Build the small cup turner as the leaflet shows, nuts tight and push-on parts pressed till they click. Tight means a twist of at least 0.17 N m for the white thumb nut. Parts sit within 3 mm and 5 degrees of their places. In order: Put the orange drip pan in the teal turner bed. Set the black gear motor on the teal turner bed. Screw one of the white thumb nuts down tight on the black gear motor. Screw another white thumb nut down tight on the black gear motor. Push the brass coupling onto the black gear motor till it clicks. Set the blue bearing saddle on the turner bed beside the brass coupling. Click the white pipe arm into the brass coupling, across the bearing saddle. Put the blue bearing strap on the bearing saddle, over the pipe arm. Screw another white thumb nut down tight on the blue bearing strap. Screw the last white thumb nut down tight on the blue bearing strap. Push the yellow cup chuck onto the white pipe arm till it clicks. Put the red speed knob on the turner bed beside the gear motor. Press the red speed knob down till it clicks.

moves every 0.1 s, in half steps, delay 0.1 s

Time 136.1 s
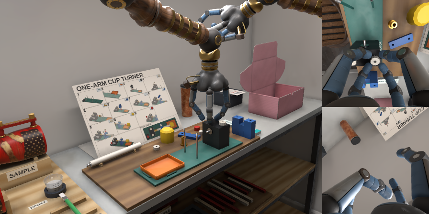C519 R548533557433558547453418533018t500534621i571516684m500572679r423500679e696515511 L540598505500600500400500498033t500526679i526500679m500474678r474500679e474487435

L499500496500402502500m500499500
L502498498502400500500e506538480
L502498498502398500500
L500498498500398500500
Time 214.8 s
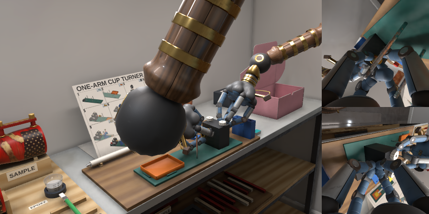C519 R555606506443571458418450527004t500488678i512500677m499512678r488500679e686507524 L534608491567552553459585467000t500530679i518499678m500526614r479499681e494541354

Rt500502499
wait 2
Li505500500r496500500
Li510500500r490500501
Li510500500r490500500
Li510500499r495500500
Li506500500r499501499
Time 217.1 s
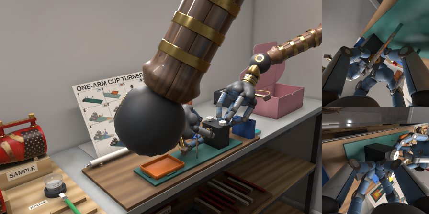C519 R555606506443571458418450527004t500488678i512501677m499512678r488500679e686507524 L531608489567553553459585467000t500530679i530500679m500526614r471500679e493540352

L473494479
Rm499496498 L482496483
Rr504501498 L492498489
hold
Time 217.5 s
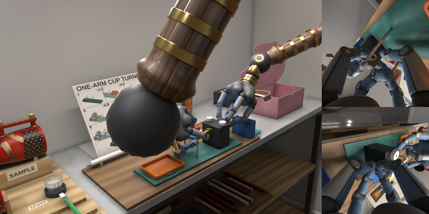C519 R555606506443571458418450527003t500489679i512501677m499512678r487501679e686507524 L526607485567552553459585467000t500530679i530500679m500526614r471500679e492539349

hold
Ri498501500
hold
Lt500486502
L500498498
Lt500482498
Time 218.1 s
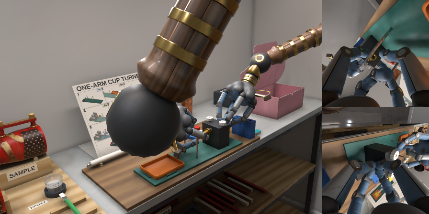C519 R555606506443571458418450527004t500489679i512501678m499512678r487501679e686507524 L526607485567552553459585467000t500520681i530500679m500526614r471500679e492539349

Lt500485495
Lt500490496
hold
hold
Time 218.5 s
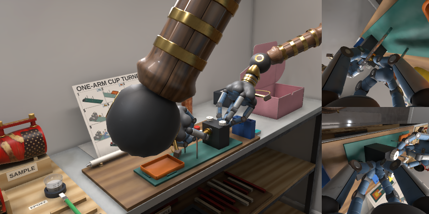C519 R555606506443571458418450527004t500489679i512501678m499512678r487501679e686507524 L526607485567552553459585467000t500505676i530500679m500526614r471500679e492539349

hold
Rm499496498
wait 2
L507502494502500500500
R497500496 L511504492
Rr503500498 L511502496502500502500
L506500499
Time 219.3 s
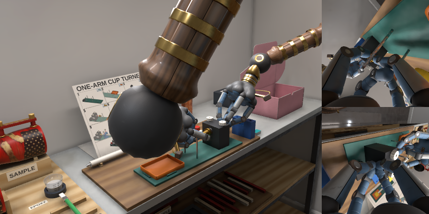C519 R555606506443571458418450527004t500489679i512501678m499512678r487501679e686507524 L528607485567552553460585468000t500505676i530500679m500526614r471500679e493540348

Rt500502498 L504500501
L502498502
L501498504
Rt500502499 L499498504
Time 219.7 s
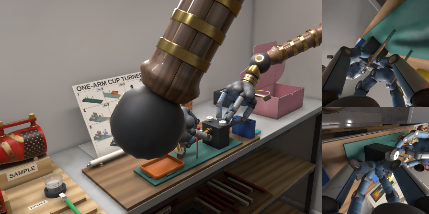C519 R555606506443571458418450527004t500489678i511501677m499512678r487501679e686507524 L529607486567552554459585468000t500505676i530500679m500526614r471500679e493540349

L501496506
L506496507t500499499
R497498495 L511496506
R494498491 L515498505t500497498
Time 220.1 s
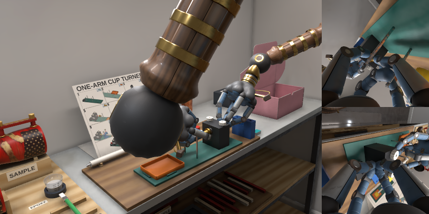C519 R554606506443571458418450527004t500489678i511500677m499512678r487500679e686507524 L528607487566553553459585468000t500507677i530500679m500526614r471500679e493540350

R492500489e487500507 L520498506t500495497
R491500488i500503500m501498499e487500507 L522496508t500493496
Ri501503500 L522496508t500491496
Lt500490495
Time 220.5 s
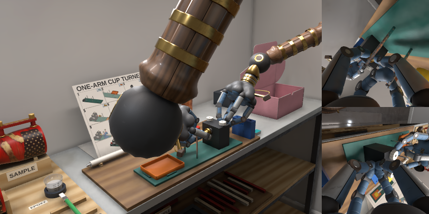C519 R554606506443571458418450527003t500488679i510499676m497511677r486500679e685506525 L529607487566553553458585467000t500508677i530500679m500526614r471500679e493540350

Rt500502499 Lt500489495
R492500489i502504501
hold
Rt500502498 Lt500490494
Rm502499499r503501498
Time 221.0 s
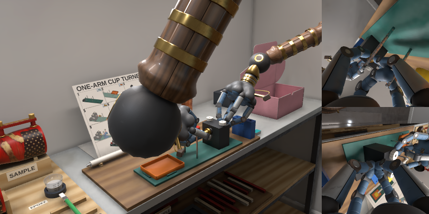C519 R554606506443571458418450527003t500488679i510499676m497510677r486499679e685506525 L528607487565554553458584467000t500506678i530500679m500526614r471500679e493540350

Lt500491493
Rt500502499i503505501 Lt500493494
Rt500501499m502500500 Lt500496495
L520496508t500497497
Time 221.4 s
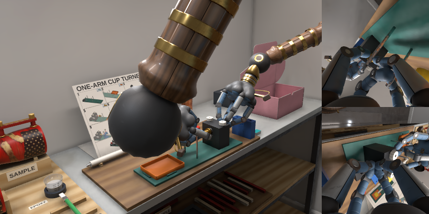C519 R554606506443571458418450527004t500488678i510499676m497510677r486499678e685506525 L529607487566554553458584467000t500504675i530500679m500526614r471500679e493540350

Lt500498499
Rr503501498 Lt500497501
Lt500496501
Rm503500500 Lt500493500
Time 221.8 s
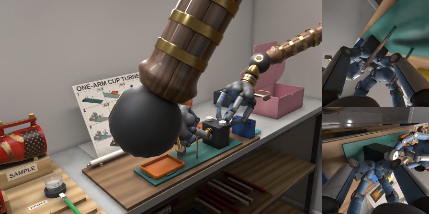C519 R554606506443571458418450527004t500487678i510499675m497510676r486499678e685506525 L529607487566553553458585467000t500507677i530500679m500526614r471500679e493540350

Lt500495500
Ri504506502r503501499 Lt500496499
Rt500501499 Lt500497497
Lt500498494
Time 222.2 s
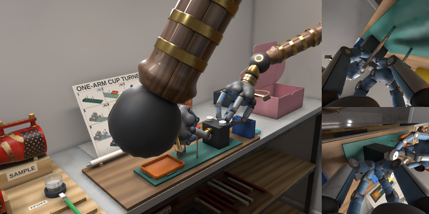C519 R554606506443571458418450527004t500487678i510499675m498510676r486499678e685506525 L529607487566553553458585467000t500506679i530500679m500525613r471500679e493540350

R492500489 Lt500499492
R489500486 L522496510t500499492
R487500484 L522496510t500495494
R484500481 L524496509t500490497
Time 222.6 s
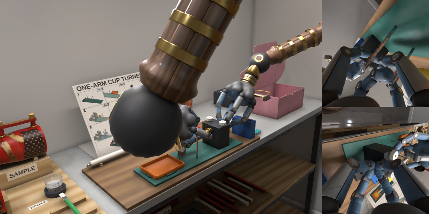C519 R554606506443571458418450527004t500487677i510499675m497510676r486499678e685506525 L530607488566553553458585467000t500510674i530500679m500526613r471500679e493540350

R481500477r502501498 L526496509t500487498
Rt500501499m504502501
R481502479i506508503
Rr503502498
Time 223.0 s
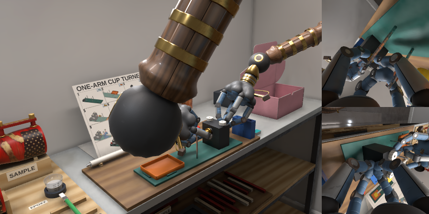C519 R553606505443571459418450527003t500485678i508497673m495508674r485497678e685506525 L529607487565554553457584467000t500507676i530500679m500526613r471500679e493540350

Rm506503502
Rt500501500r503502499
Rt500501499m506504502
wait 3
Rr503502498
Rt500501500
hold
hold
Rr503501499
Rt500502499
Rm507505503
hold
L531494514
L531492514
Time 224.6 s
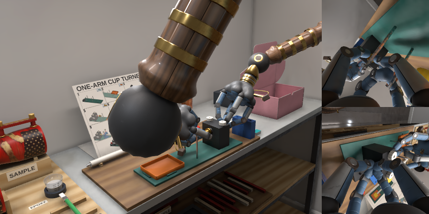C519 R553606505443571459418450527004t500484678i507497672m495508673r484496679e685506525 L529607487565554553457584467000t500507676i530500679m500526613r471500679e493540350

R484502481
L531490512
R481502479 L531490514
R479502478 L531494512
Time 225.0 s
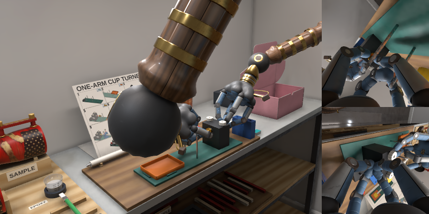C519 R553606505443571459418450527004t500484678i507497672m495508673r484496679e685506525 L530606488565554553457584467000t500507676i530500679m500526613r471500679e492540350

R479502476
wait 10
Rm509506503
hold
hold
Rm508506504
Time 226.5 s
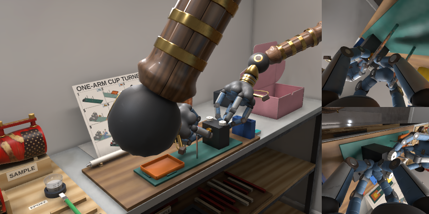C519 R553606505443571459418450527005t500483678i506496671m494507672r484495679e684506526 L530606488565554553457584467000t500507677i530500679m500526613r471500679e492540350

hold
R484502481 L524496509
R489502488 L515496503
R496502493i509509505m508507504 L506494499
R502500498i509508505m507506504 L494494493t500490495
R502498498 L492496491t500490496
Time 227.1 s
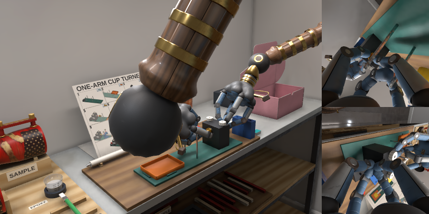C519 R553606505443571458418450527006t500484678i508499672m496510673r485497678e685507525 L529606488566553553458585468000t500503675i530500679m500526613r471500679e493540350

R497498496t500509495i496505497m505492495r513501492
Rt500524484i475504480m504472477r533501474
Rt500526481i471504475m503468472r536500469
Rt500518488i479504484m503476481r527500479
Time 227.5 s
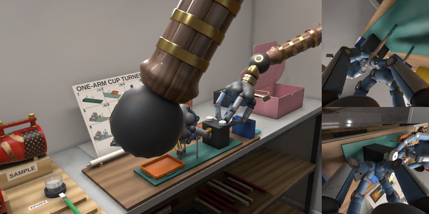C519 R553606505443571458418450527000t500490675i508501671m498509672r490498675e685507525 L529606487566552554459585468000t500498673i530500679m500525613r471500679e493540349

R500498498t500512492i487503491m503484489r519500487 L500498498
Rt500506496i495503497m502492495r511501493
Rt500499500i503502502m502499501r502501499
Rt500496502i508502505m502504504r497501502
Ri508501504
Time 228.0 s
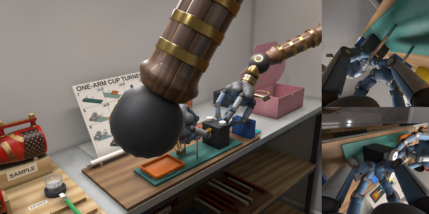C519 R554606506443571458418450527004t500487676i510501672m498511674r488498676e685507525 L529606487566552554459585468000t500498673i530500679m500525613r471500679e493540349

Rm502503502
Rt500509495i495502496m502492494r511501492
Rt500524484i475502480m502472477r531501475
Rt500535472i461502461m501458457r544501455
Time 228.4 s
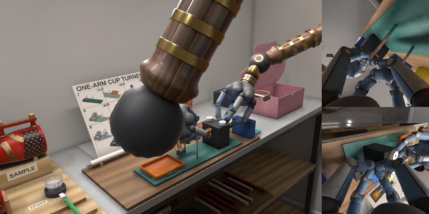C519 R554606506443571458418450527002t500488676i510500672m498510674r488499675e685507525 L529606487566552554459585468000t500498673i530500679m500525613r471500679e493540349

Rt500527479i469502471m501466468r536501466
Rt500520485i476500481m502472477r529500476
Rt500514490i483500488m502479485r522499484
Rt500509494i490499494m503486491r515499490
Rt500503497i497499499m502494497r508500496
Rt500498501i505499504m502502502r500500501
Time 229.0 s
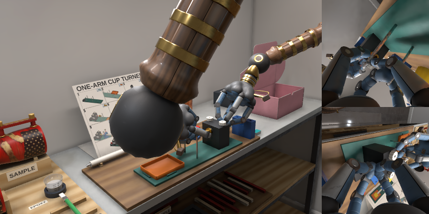C519 R553606506443571458418450527000t500490675i509500671m498509673r489499675e685507525 L529606487566552554459585468000t500498673i530500679m500525613r471500679e493540349

Rt500496501i508499505m501505503r497500502
Rm501504503
Rt500499500i506500504r499501501
Rt500508495i494501496m501492495r511501493
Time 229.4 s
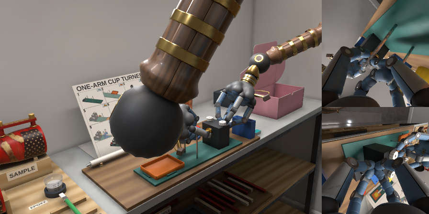C519 R554606506443571458418450527007t500485677i512499673m498511674r485498677e685507525 L529606487566552554459585468000t500498673i530500679m500525613r471500679e493540349

Rt500524485i475501480m501472478r531501476
Rt500534473i461501461m501459458r544501456
Rt500526480i468500472m500466469r536501467
Rt500519485i475499480m501473478r529501476
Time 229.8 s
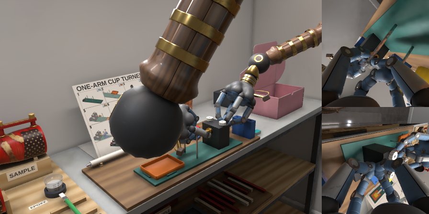C519 R553606505443571458418450527000t500491674i509500670m499508672r490499674e685507525 L528606487566552554459585468000t500498673i530500679m500525613r471500679e493540349

Rt500514490i482499487m502480485r522500483
Rt500508494i489499493m502487491r515500490
Rt500503498i496498499m501495497r508500496
Rt500498501i504498504m501502502r499500501
Rt500496502i507499505m501506504r496500503
hold
Ri505500503m501504503r499501501
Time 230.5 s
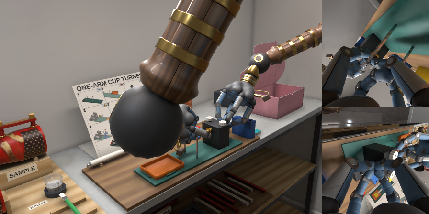C519 R554606506443571458418450527005t500485676i511498673m499510674r486498676e685507525 L529606487566552554459585468000t500498673i530500679m500525613r471500679e493540349

Rt500513492i487500492m501485491r519501488
Rt500527481i469500474m501465473r539501469
Rt500531474i462500463m501459461r544501458
Rt500524481i469499473m500467471r536501469
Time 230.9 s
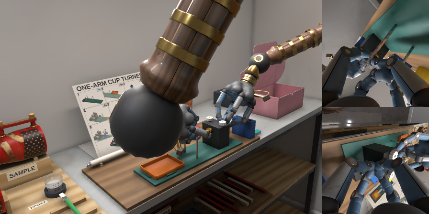C519 R553606505443571458418450527000t500489674i510498672m500507672r490498674e685507525 L528606487566552554459585468000t500498673i530500679m500525613r471500679e493540349

Rt500519486i476499481m501475479r528500477
Rt500513491i483499488m501482487r521500485
Rt500508495i490500494m502489493r513499491
Rt500503498i497500499m502498498r505500497
Rt500498501i505500504m502506503r496501502
Rt500497501i506500504m502507503r496501502
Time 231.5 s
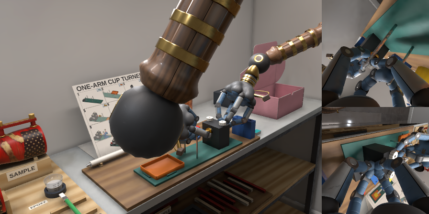C519 R554606506443571458418450527002t500486675i511497673m500508673r489497675e685507525 L529606487566552554459585468000t500498673i530500679m500525613r471500679e493540349

hold
hold
Rt500513492i486500491m502487491r519501488
Rt500527481i468500473m502469473r538501469
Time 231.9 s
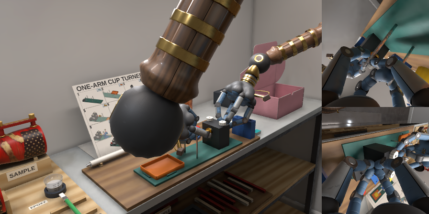C519 R554606506443571458418450527007t500484676i513496674m500510674r486498677e685507525 L529606487566552554459585468000t500498673i530500679m500525613r471500679e493540349

Rt500531475i461500463m501462463r543501460
Rt500524481i469500472m500470473r534501470
Rt500518486i476501480m499477481r527501478
Rt500513491i482501488m499483488r520501486
Rt500507495i490502494m498490494r512501492
Rt500502499i497501499m498498500r504501498
Rt500497502i505501504m499506504r496500503
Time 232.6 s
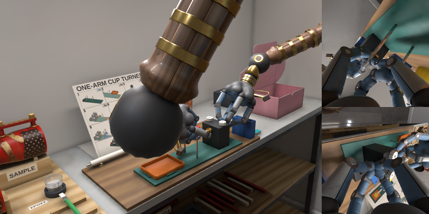C519 R554606505443571458418450527001t500487674i511497672m501508672r490499674e685507525 L529606487566552554459585468000t500498673i530500679m500525613r471500679e493540349

Rt500497502i506501504m499506504r495500503
Ri505501503
Rt500503499i500501500m500499500r503500498
Rt500518488i479501484m501477484r527501480
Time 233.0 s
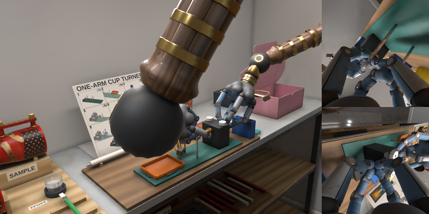C519 R554606506443571458418450527007t500484676i513497674m500510674r486498677e685507525 L529606487566552554459585468000t500498673i530500679m500525613r471500679e493540349

Rt500530476i463501466m500461465r543501461
Rm500464466r539501463
Rt500521484i472501476m500472475r531500473
Rt500515489i478502484m501479483r524500481
Rt500510493i485502491m501486490r516500488
Rt500505497i493502496m500494496r509499494
Rt500500501i500502501m500501501r501499499
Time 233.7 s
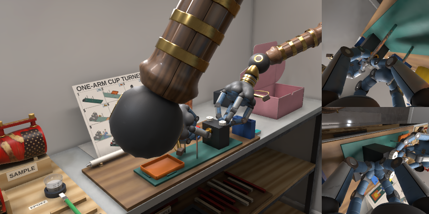C519 R553606505443571458418450527000t500488674i511497672m501507672r490498674e685507525 L529606487566552554459585468000t500498673i530500679m500525613r471500679e493540349

Rt500497502i506501504m500507504r496499503
hold
hold
Rt500503498i499501500m501499500r506500497
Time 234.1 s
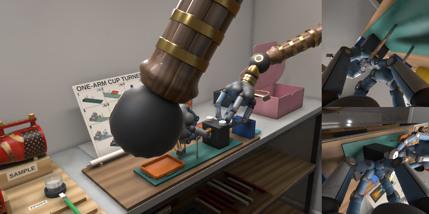C519 R554606506443571458418450527007t500484676i513497674m500510674r486497677e685507525 L529606487566552554459585468000t500498673i530500679m500525613r471500679e493540349

Rt500518488i479501484m501479484r528501480
Rt500530477i463501466m501463465r543501461
Rt500522483i471501475m500471475r534501472
Rt500515489i479501485m500479484r525501481
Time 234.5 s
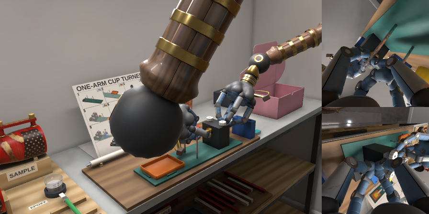C519 R553606505443571458418450527000t500489673i510497671m501507671r491498674e685507525 L528606487566552554459585468000t500498673i530500679m500525613r471500679e493540349

Rt500510493i486501491m500486490r517501488
Rt500505497i494502497m500493496r509501494
Rt500499501i501501502m501501502r501502500
Rt500496503i506502505m501506505r496501503
Rt500497502
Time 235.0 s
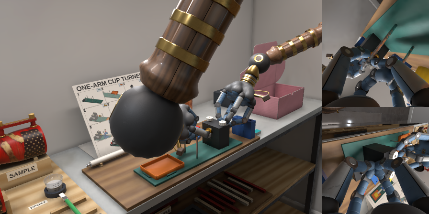C519 R554606506443571458418450527005t500485676i512497674m500510674r488498676e685507525 L529606487566552554459585468000t500498673i530500679m500525613r471500679e493540349

hold
Rt500508495i493502495m501493495r511501493
Rt500524484i474502478m501473477r532501474
Rt500534473i460502459m501459458r545501455
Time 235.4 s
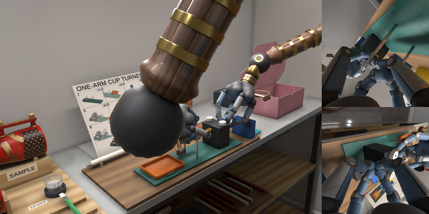C519 R554606506443571458418450527003t500487674i511498673m501509673r489499675e685507525 L529606487566552554459585468000t500498673i530500679m500525613r471500679e493540349

Rt500526480i467501470m500467469r537501466
Rt500519486i474501479m501474478r529500476
Rt500513490i481502486m501480485r522499483
Rt500508494i488502493m501487492r514499490
Rt500503498i495502498m501495498r506498496
Rt500498501i503502503m500503502r498499501
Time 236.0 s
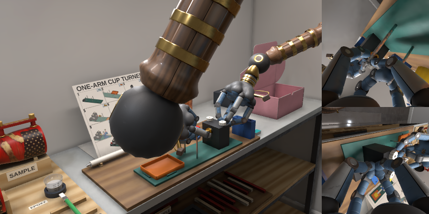C519 R553606506443571458418450527000t500488674i510498672m501508672r490499674e685507525 L529606487566552554459585468000t500498673i530500679m500525613r471500679e493540349

Rt500496502i506501504m500506504r496499503
Rr497499502
Rt500499501
Rt500508496i493502496m501492495r512500493
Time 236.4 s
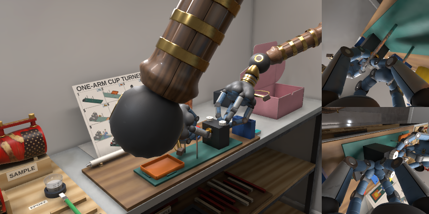C519 R554606506443571458418450527007t500484676i512498674m500511674r486498677e685507525 L529606487566552554459585468000t500498673i530500679m500525613r471500679e493540349

R502498498t500524485i474502480m501473479r533501475 L497494495
R509496504t500531477i464502466m501463465r542501462 L492484489
R519482514t500523483i471501475m501471474r533500472e513484503 L485462485e477484488
R524464519t500516488i479501484m501478483r526500480e520472508 L480440484
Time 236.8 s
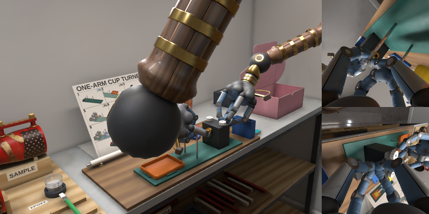C519 R555606507443571458418450527000t500490674i510498672m500508672r491499674e686507524 L527603486566552554459585468000t500498673i530500679m500525613r471500679e492539348

R526444519502496502500t500510492i486502490m501485489r518501487e525460513 L468426484499496504500
R524432516506494501500t500505496i493501496m501492495r510501493 L454422485497492513500
R526444517517484503500t500499500i501501501m500500501r501501499 L432426488496486521500
R533470520527470505500t500495502i506500505m500505504r496502503 L410434490494482530500
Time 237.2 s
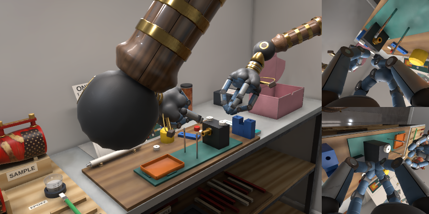C519 R561593512445573460417448519003t500487674i511499673m501510673r489499675e693495528 L516586483557559556453580463000t500498673i530500679m500525613r471500679e482530340

R540502524538456504500 L400442490493478534500
R545524528544446505500t500498501 L396444493493476536500
R545532529544442505500t500512494i484501490m499484490r516500489e483466526 L396444493492474538500
R545530528541444502500t500527483i463501471m499464472r537500470 L394444493492474538500e475474497
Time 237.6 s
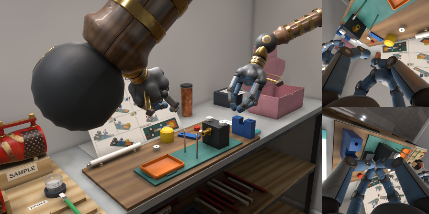C519 R570595517454581464420445477009t500484676i515499677m501513676r487501677e694490531 L495576482533573560442566451000t500498673i530500679m500525613r471500679e475522336

R535522521533456501500t500534473i455501455m499454455r546500454 L396446493492474538500e478480504
R523514512522470499500t500528478i461500463m500461463r540500462 L396448491490476541500e476480513
R513508503512484500500t500522483i468500472m500467472r533499471 L398448492490476539500e474478522
R506502501504494499500t500517487i474499479m500474479r527499478 L403452494491476537500
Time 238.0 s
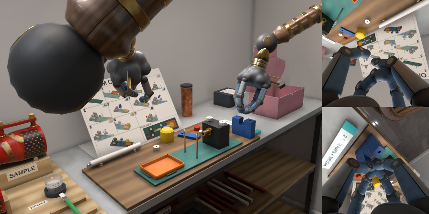C519 R577600522464588470432453444000t500491673i510499674m501508673r491500674e691484535 L471564481499582557436544436000t500498673i530500679m500525613r471500679e469516335

Rt500511491i481499486m501481486r519498485 L425462495494482530500
Rt500506496i489499493m501489493r511498492 L450476496496488519500
R500498498t500500499i497499498m501498498r503498498 L475488497496492511500
Rt500495502i505499503m500506503r495499503
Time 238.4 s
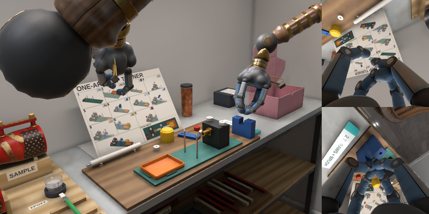C519 R577601522464588470432453443001t500488674i511498674m501508673r490499675e691483536 L456557480478582553438530427000t500498673i530500679m500525613r471500679e465512339

Rt500496502
L502500498
Rt500512494i484500490m500485491r516500490
Rt500527483i464501472m500464472r537500471
